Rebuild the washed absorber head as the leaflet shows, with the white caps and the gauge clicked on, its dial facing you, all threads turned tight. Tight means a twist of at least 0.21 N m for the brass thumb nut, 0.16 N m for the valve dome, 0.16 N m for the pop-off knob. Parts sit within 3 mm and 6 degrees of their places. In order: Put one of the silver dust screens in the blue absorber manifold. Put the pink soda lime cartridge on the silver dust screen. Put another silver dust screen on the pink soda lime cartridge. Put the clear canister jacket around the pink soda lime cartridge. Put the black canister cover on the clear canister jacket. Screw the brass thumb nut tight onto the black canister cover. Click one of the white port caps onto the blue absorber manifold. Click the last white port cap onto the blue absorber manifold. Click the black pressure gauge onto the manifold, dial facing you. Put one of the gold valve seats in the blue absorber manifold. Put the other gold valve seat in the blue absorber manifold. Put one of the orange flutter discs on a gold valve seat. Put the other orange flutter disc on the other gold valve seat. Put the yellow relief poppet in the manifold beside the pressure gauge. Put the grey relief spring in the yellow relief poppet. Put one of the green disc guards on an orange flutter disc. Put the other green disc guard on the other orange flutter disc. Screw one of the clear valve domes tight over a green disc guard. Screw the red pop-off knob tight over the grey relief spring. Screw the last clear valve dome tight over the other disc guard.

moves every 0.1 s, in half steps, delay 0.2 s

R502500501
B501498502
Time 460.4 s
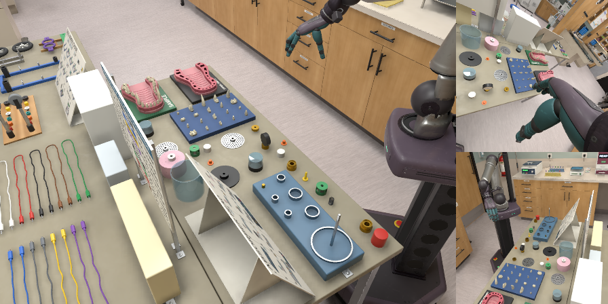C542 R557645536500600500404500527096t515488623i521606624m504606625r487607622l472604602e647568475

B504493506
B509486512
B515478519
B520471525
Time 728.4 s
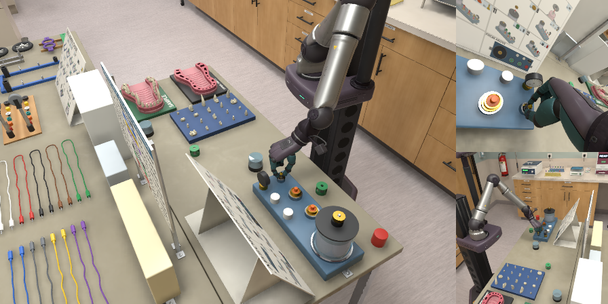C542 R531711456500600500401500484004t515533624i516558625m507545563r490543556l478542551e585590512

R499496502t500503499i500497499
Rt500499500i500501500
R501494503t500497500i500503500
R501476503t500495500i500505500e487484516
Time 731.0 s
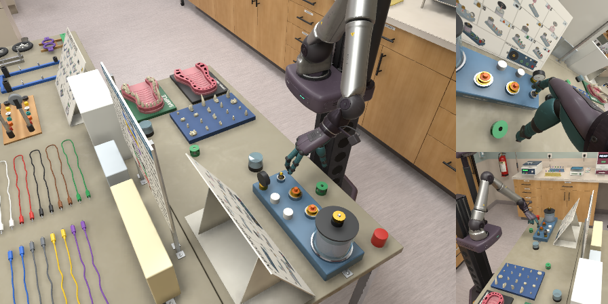C542 R551700452500600500402500482096t515488623i523606624m506606625r490540566l479539559e590584520

R524460499t500514500i500488500m500488500
R543462495t500502500i500501500m500499500
R561484492t500507500i500497500m500496500r500500499l500500499
R571514489t500504500i500499500m500499500r500500501l500500501
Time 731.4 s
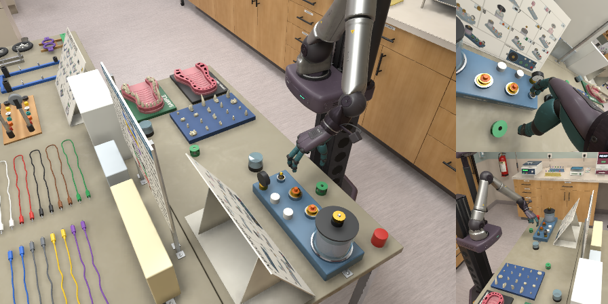C542 R553696452500600500402500482075t515502624i523592625m506592625r490540566l479539559e590582523

R559550491500498500500t500509500i500496500m500497500r500500499l500499500
R543574495t500501500i500497500m500497500r500500501l500500501
R522582498t500503500i500499500
R512578503t500497500i500498500
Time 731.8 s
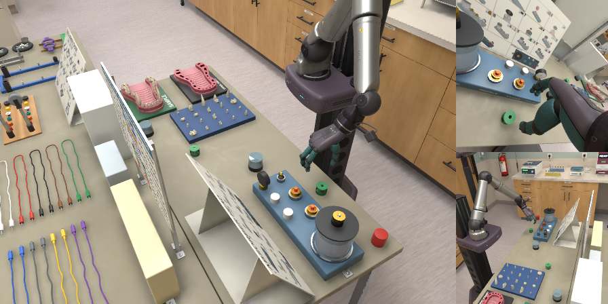C542 R563699450500600500402500481067t515508624i523590626m506590625r490540565l479539559e594586520

R504564501
R501550503
R499530502
hold
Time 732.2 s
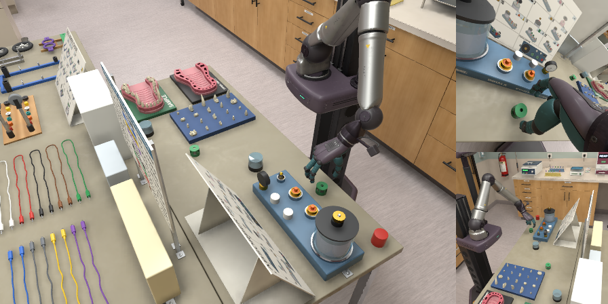C542 R565711450500600500402500481067t515506624i523588626m506588625r490540566l479539560e598592514

hold
hold
hold
R501514503t500505500i500496500m500495500
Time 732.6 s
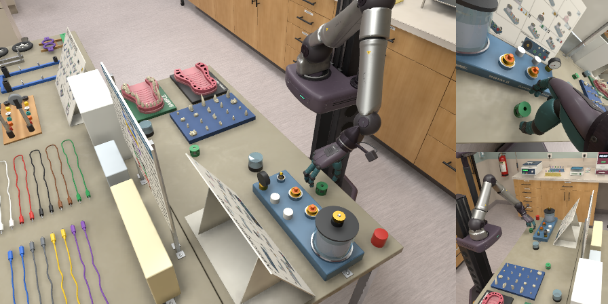C542 R565714450500600500402500481067t515506624i523588626m506588625r490540566l479539560e599593513

R501526503
R499540502i500496500m500495500
R499540502t500504500i500496500m500495500
R499534502t500504500i500496500m500495500
R499520502t500504500i500496500m500495500
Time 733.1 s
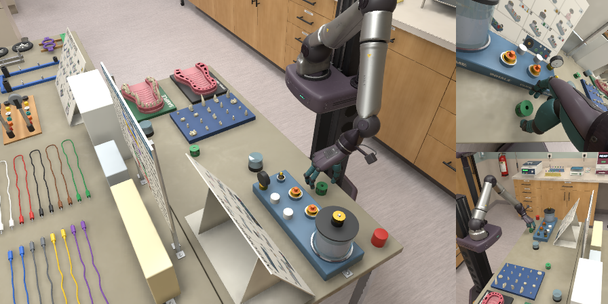C542 R565718450500600500402500481057t515511624i523583626m506583625r490540566l479539560e600596510

R499510502t500504500i500495500m500495500
Rt500504500i500495500m500495500
Rt500504500i500495500m500495500
Rt500504500i500494500m500495500
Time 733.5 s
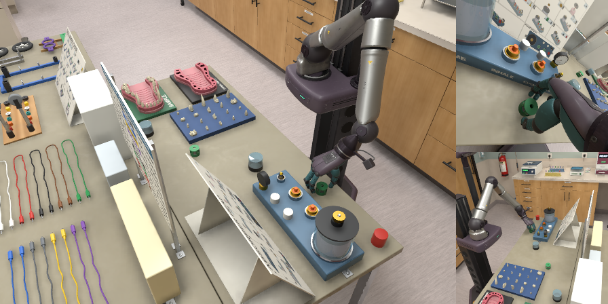C542 R565722450500600500402500481046t515516624i523577626m506576625r490540566l479539560e601598509

Rt500504500i500494500m500495500
Rt500504500i500494500m500495500
Rt500505500i500494500m500495500
Rt500505500i500494500m500495500
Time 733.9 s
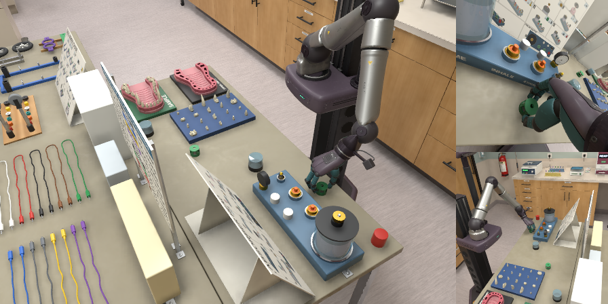C542 R565722450500600500402500481035t515520625i523570626m506570625r490540566l479539560e601598509

Rt499500500i500494500m500495500
Rt500504499i500498499m500499499
R501494503t501509498i500497498m500498498r500500498l500500498
R501490503t501515497i500497498m500497498r500500497l501500497
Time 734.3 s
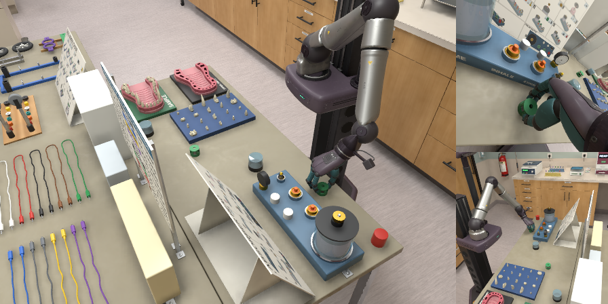C542 R565722450500600500402500481028t515521625i523564626m506565626r490540566l479539560e601598509

R499482502t501511498i500496499m500495498r500500497
R499478502i499494499m500494498r500500497l501501497
R499474502t501504499i499494499m500497499r500500497
R499474502t501505499m500500501r500500497l500500498
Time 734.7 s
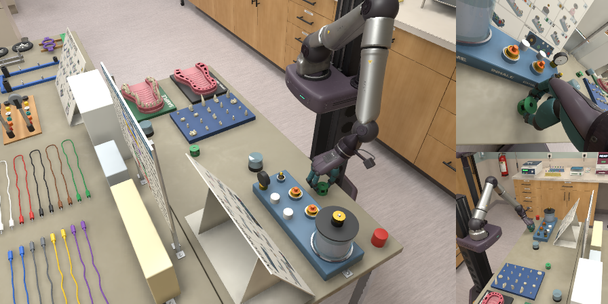C542 R565721450500600500402500481022t515527624i524565625m506563624r490540563l479539557e601597510

R499480502r500500497l500500498
Rl500500498
Rr500501498l500501498
hold
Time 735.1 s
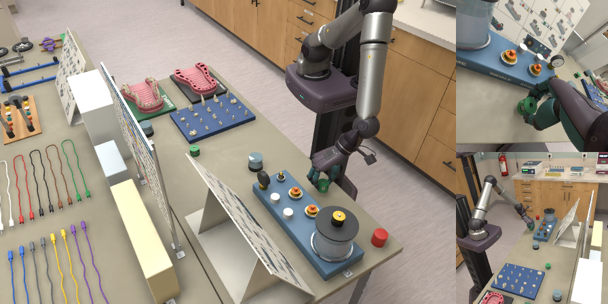C542 R565717450500600500402500481023t515526624i524564625m506563625r490540559l479540554e600595512

hold
R498474499502494501500t502506499r499501499l500501499
R497450492501488503500
R487420473502480505500
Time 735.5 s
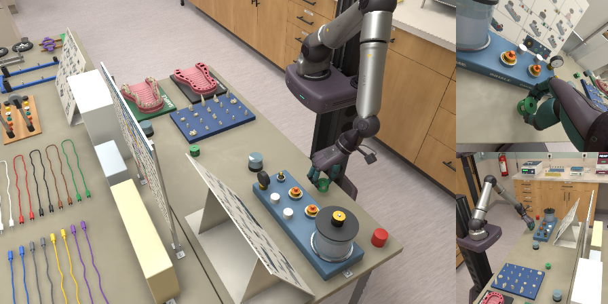C542 R565716450500600500402500481023t515526624i524564625m506563625r490541558l478541552e599594512

R475408449503474508500
R460416416505468509500
R449436394507464509500
R444460381507464509500
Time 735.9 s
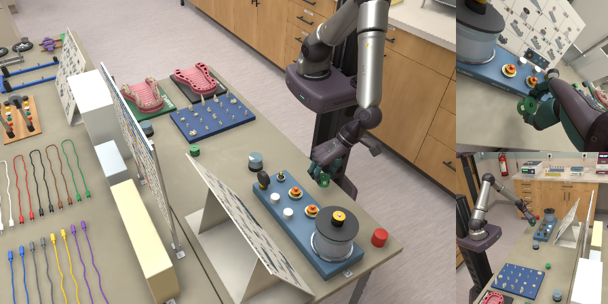C542 R562703443496600502405497468023t516526624i524564625m506563625r490542557l478542552e595589516

R443480383506468507500t501507499r500501499
R455502407504474506500t501508498i498494498m500498499l500500499
R467518436t501509498i498493498
R485520468499490502500t502510498
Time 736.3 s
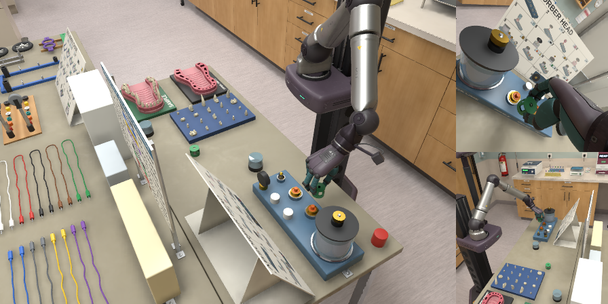C542 R553699424492600505413495451022t516526624i524565625m506563625r490543557l478542551e588594508

R492512486t501507499i499494499m501499500
Rt501505499i499495499m501500500
R499500502
Rt501506499
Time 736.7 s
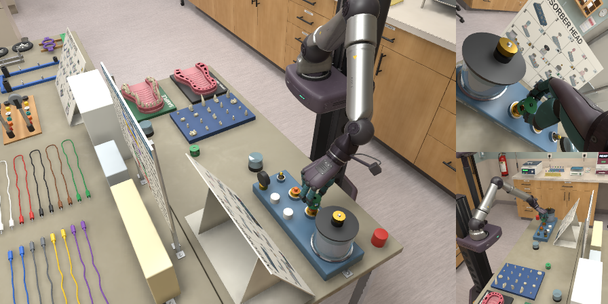C542 R551701420491599505415495447022t516526624i523565625m506563625r490543556l478542551e586597505

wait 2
R501500503
R499502504
R499508504
R499510504
R501514503
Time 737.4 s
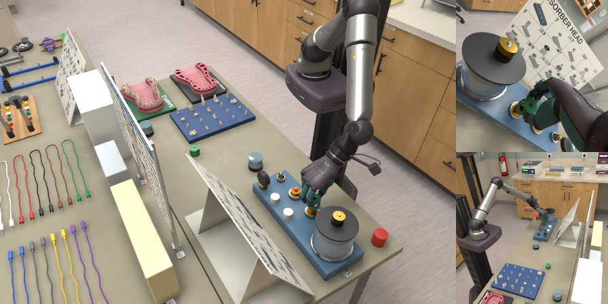C542 R551702420491599505415494447022t516526624i523565625m506563625r490543556l478542551e587597505

R501514503
R501514503
R501512503
R501510503
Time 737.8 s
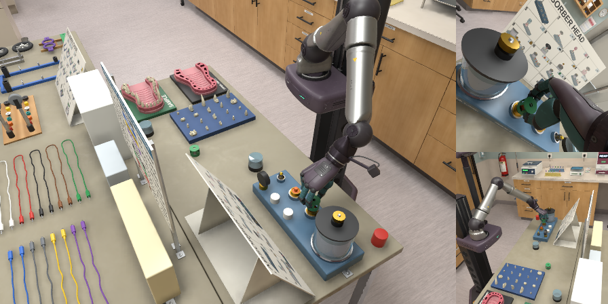C542 R551704420491599505415494447022t516526624i523565625m506563625r490543556l478542551e587598504

R502510501
R499510502
R499508502
R499504502
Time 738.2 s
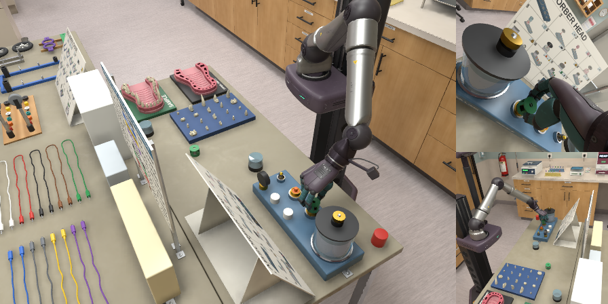C542 R551706420491599505415494447022t516526624i523565625m506563625r490543556l478542551e587600503

hold
hold
hold
R501502503
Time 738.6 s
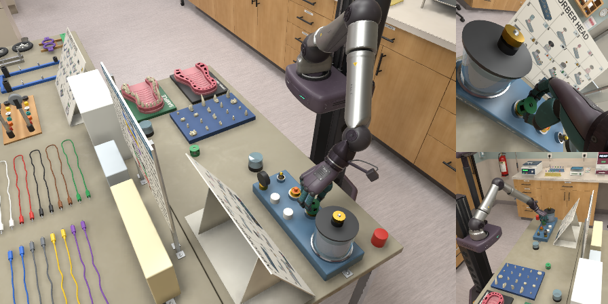C542 R551707420491599505415494447022t516526624i523565625m506563625r490543556l478542551e588600503

R501504503
R501506503
R501506503
R499506502
R499506502
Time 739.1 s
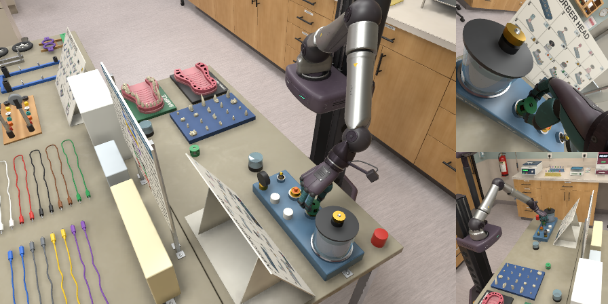C542 R551708420491599505415494447022t516526624i523565625m506563625r490543556l478542551e588601502

hold
hold
hold
Rt501503499i500498499
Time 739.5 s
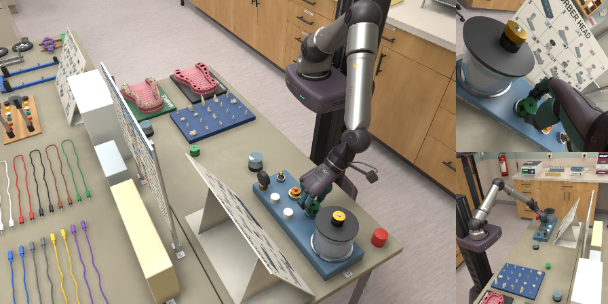C542 R551709420491599505415495447023t515526624i524565625m506563625r490543556l478542551e588601502

R501498503t500499500i500499500
Rt500498500i500502500m500502500
Rt500496500i500504500m500505500
Rt500490500i500512500m500514500r500499502l500499501
R499494502t500480500i500525499m500525500r500499504l500500503
R499474504t500485500i499523499m500525500r500499503l501499503
R497454512500502500500i500510500m500511500r500499506l501498506
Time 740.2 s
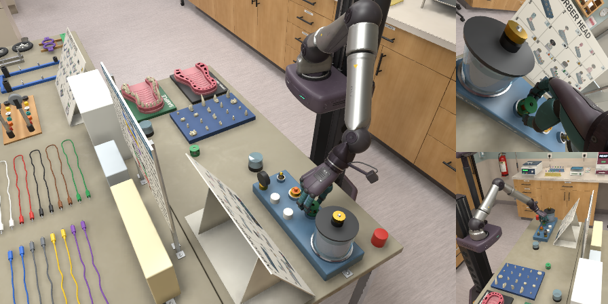C542 R551709420491599505415495447049t515514624i524579625m506578625r490542558l478541552e588601502

R488450547500510500500i500500501m500501500
R475460585499520497500r500499505l500500503e494448549
R465482622499528497500i500498500r500500502l500500502e498446553
R457498638497534497500
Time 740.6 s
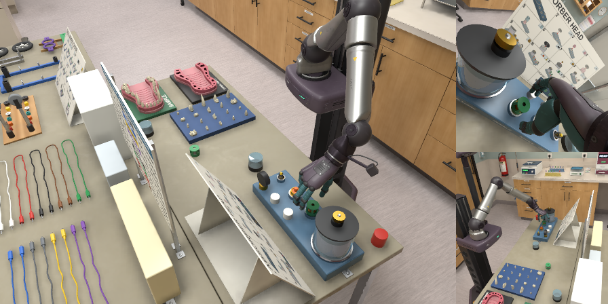C542 R549702426491599505413495451068t515506624i524589626m506589625r490540565l478539558e587595507

R454508645497536497500r500500501
R450512644497538497500
R437512639497540497500
R421512630497542497500
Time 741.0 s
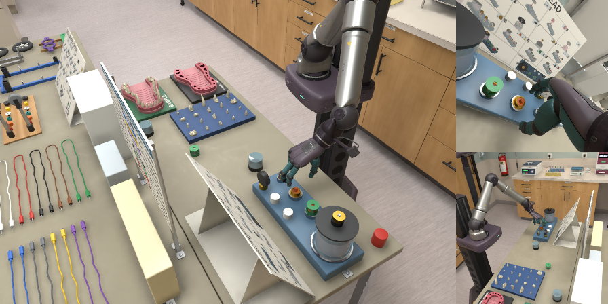C542 R542703448494600504405496469067t515506624i524588625m506589625r490540566l478539559e588588515

R401510616499542497500l501500500
R386508599499542497500
R372508585499542497500
R366506574496544499500
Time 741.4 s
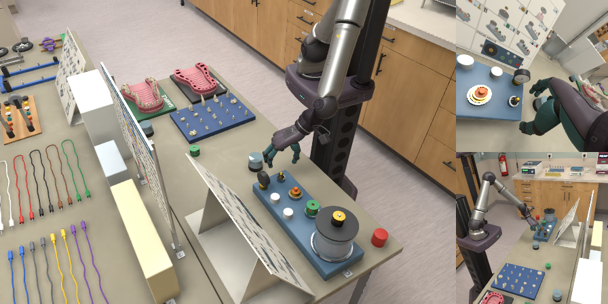C542 R525705469497600504400497494067t515506624i524588625m506589625r490540566l479539559e584585518

R363506571496544499500
R362506568498544499500
R362506566498542499500
R360506566498542499500
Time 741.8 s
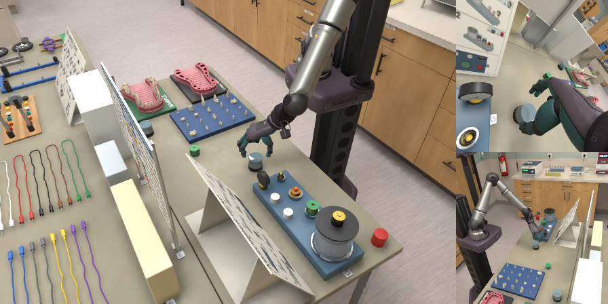C542 R503706479499600503402499519067t515506624i524588625m506589625r490540566l479539559e575586515

R362506566497540501500
R362506566497540501500
R362506566497538501500
R362506566497538501500e398534497
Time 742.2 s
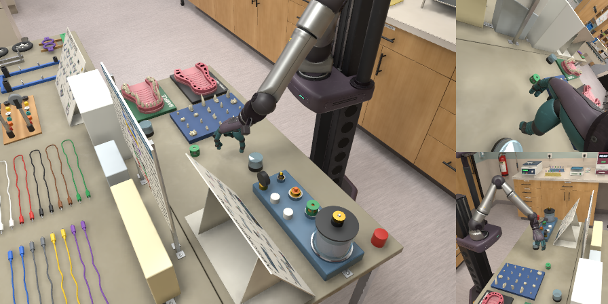C542 R484707488500600502407499538067t515506624i524588625m506589625r490540566l479539559e561590511

R367510564498536499500e399540499
R378516559498532499500e404544499
R406528547498524499500e424546492
R438536532499516502500e444542489
